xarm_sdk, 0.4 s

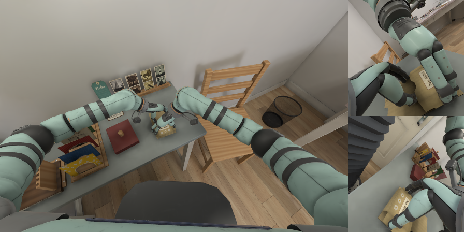R 401 57 24, 7 2 -100, -39 92 -1, 76, tips 13 -5 105, 18 84 105, 3 83 105. L 457 75 16, -15 -21 -97, -51 86 -10, 39, tips 13 -14 104, 18 -66 106, 4 -65 106. Base. Head 2 52. Camera 107 4 583, 55 2 -84, 4 -100 0
right.set_servo_cartesian([400.9, 56.9, 24.3, -179.5, 4.1, -157.2])
right.set_gripper_position(801)
right.move_thumb(12.6, -5.0, 104.7)
right.move_index(17.7, 83.7, 105.2)
right.move_middle(3.5, 83.4, 105.2)
left.set_servo_cartesian([457.2, 74.8, 15.9, -173.9, -13.8, -150.7])
left.set_gripper_position(408)
left.move_thumb(12.9, -14.1, 103.8)
left.move_index(17.7, -65.7, 105.6)
left.move_middle(3.7, -65.1, 105.8)
base.move(0.0, 0.0, 0.0)
head.move(2.2, 52.0)

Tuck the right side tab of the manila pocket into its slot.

right.set_servo_cartesian([400.9, 56.8, 16.7, -179.3, 3.0, -157.2])
right.move_thumb(12.7, -5.5, 104.5)
right.move_index(17.8, 83.4, 105.3)
left.set_servo_cartesian([456.7, 74.2, 11.1, -173.8, -13.9, -150.7])
left.set_gripper_position(430)
left.move_thumb(12.8, -12.6, 104.9)
left.move_index(17.7, -65.9, 105.6)
left.move_middle(2.9, -64.8, 105.8)
base.move(0.1, 0.0, 0.0)
head.move(2.2, 51.8)
